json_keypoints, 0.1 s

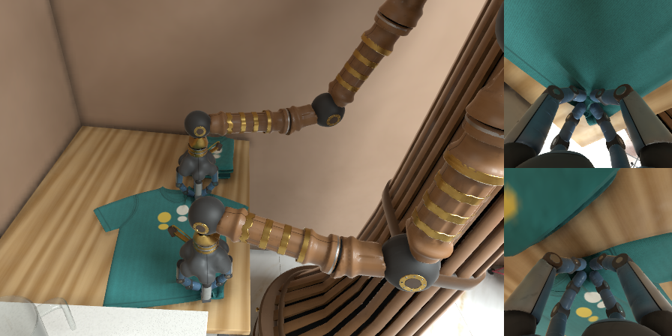R 599 -119 16, 0 0 -100, -29 96 0, 16, tips 0 -18 175, 18 0 175, 0 18 175, -18 0 175. L 499 222 16, 0 -1 -100, 29 -96 1, 18, tips 0 19 176, 18 0 175, 0 -19 175, -18 0 175. Camera 415 692 827, 1 -77 -63, -99 -10 12
{"right": {"points": [599.2, -119.3, 135.6, 604.5, -136.6, 15.6, 594.2, -102.0, 15.6], "thumb": [0.0, -18.0, 175.1], "index": [17.9, -0.1, 175.5], "middle": [-0.3, 17.7, 175.2], "ring": [-18.1, 0.4, 175.3]}, "left": {"points": [498.7, 223.3, 135.9, 504.5, 203.8, 16.1, 493.5, 240.7, 15.7], "thumb": [0.0, 19.0, 176.0], "index": [18.0, 0.3, 175.4], "middle": [0.3, -19.1, 175.4], "ring": [-18.5, -0.1, 175.5]}}

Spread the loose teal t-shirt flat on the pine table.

{"right": {"points": [599.0, -119.5, 132.8, 601.7, -129.1, 12.8, 596.0, -109.9, 12.8], "thumb": [0.0, -7.0, 169.1], "index": [-1.1, -0.1, 164.5], "middle": [-0.3, -1.3, 164.2], "ring": [0.9, 0.4, 164.3]}, "left": {"points": [498.4, 223.2, 132.3, 501.3, 212.8, 12.4, 495.5, 231.9, 12.3], "thumb": [0.0, 8.0, 170.0], "index": [1.0, 0.3, 166.4], "middle": [0.3, -3.1, 166.4], "ring": [-1.5, -0.1, 166.5]}}
